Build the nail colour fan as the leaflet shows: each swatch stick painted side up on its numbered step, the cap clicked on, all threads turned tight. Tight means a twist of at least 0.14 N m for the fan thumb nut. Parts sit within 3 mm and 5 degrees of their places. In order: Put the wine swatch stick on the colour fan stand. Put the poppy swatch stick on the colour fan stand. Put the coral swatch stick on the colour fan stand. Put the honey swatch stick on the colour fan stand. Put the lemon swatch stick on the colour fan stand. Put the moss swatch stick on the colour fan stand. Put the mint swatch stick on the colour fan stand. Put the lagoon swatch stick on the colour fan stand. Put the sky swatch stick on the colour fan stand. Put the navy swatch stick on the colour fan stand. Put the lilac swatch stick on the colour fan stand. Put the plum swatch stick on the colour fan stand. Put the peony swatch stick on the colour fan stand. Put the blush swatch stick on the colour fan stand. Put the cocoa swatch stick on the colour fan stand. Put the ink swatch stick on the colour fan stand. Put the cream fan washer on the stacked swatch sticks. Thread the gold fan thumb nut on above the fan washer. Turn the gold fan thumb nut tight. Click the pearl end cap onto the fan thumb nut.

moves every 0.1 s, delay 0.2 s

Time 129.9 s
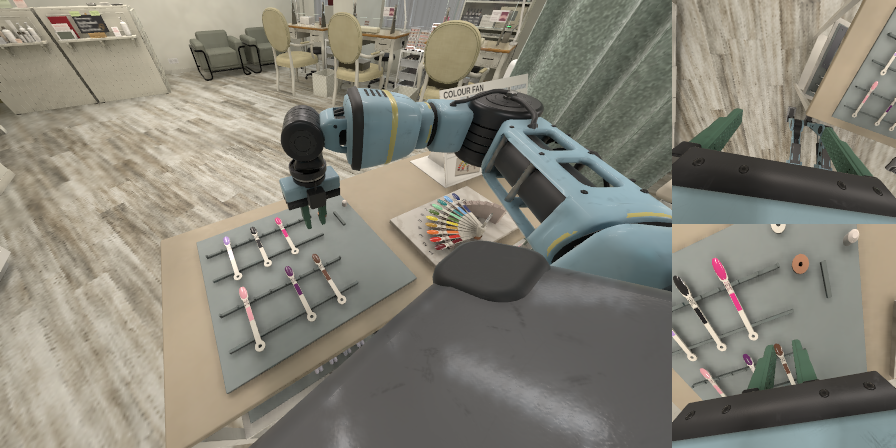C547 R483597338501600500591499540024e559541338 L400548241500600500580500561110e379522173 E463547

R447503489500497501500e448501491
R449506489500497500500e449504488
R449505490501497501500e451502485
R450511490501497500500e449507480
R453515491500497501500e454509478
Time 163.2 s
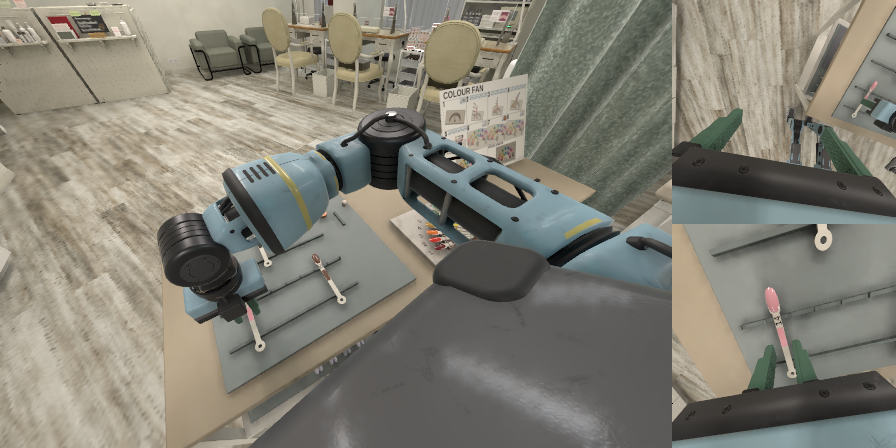C547 R457612291501600500588499548024e522545329 L400549241500600500580500560110e379522173 E463547

R501510500
R501512500
R500510500
R500507500
R500505500
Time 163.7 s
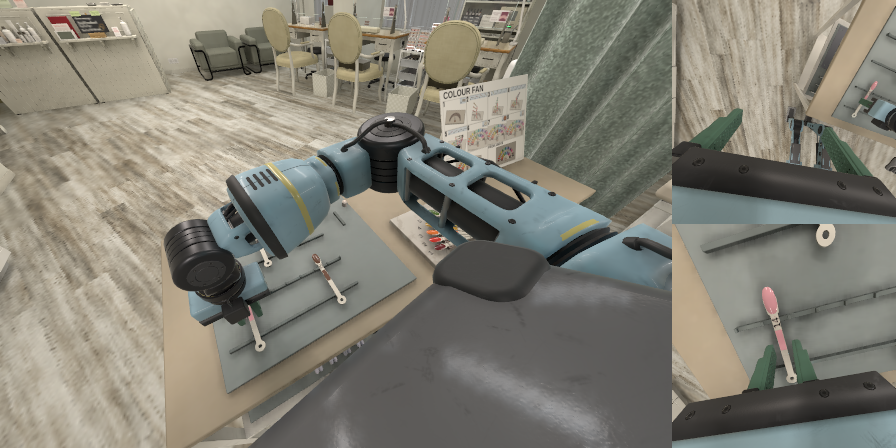C547 R457616291501600500588499548024e522547329 L400549241500600500580500560110e379522173 E463547

hold
hold
R500500499500500500476
hold
R500500500
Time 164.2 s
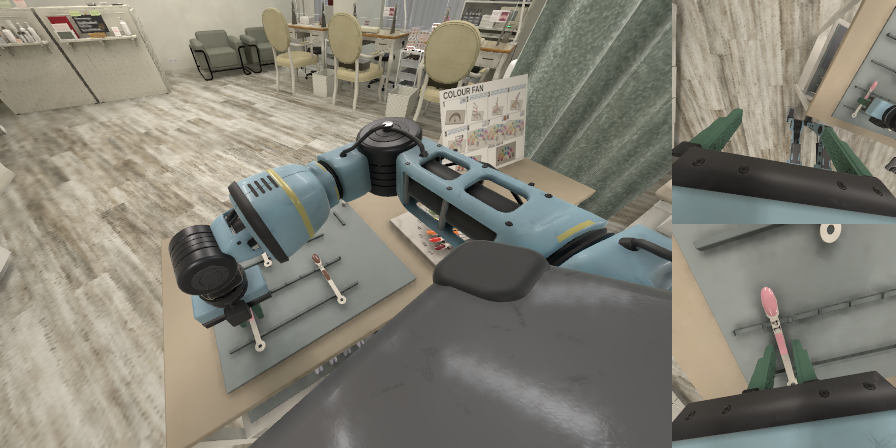C547 R457618291501600500588499548024e522548329 L400549241500600500580500561110e379522173 E463547

hold
hold
hold
R500493500
R501484501
R505471503500502500500e507481504
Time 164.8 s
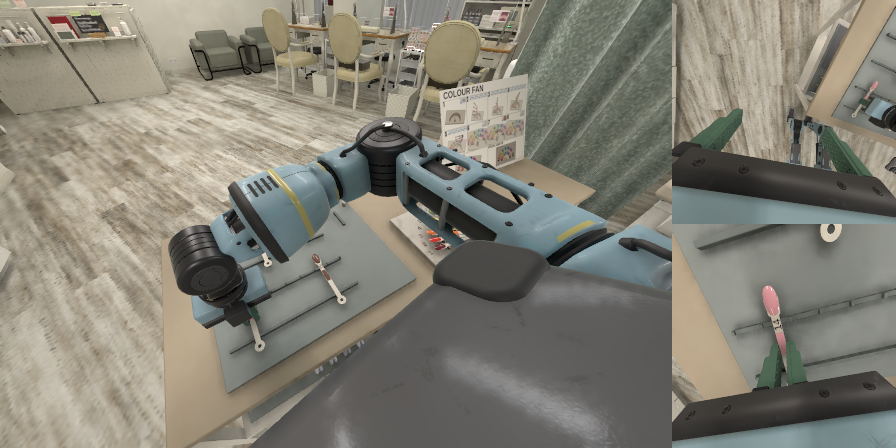C547 R457618291501600500588499548009e522548329 L400549241500600500580500561110e379522173 E463547

R512462505500505500500e514475507
R524462511501508500500
R535470516501509500500
R543478520501509500500
R547486521501510499500
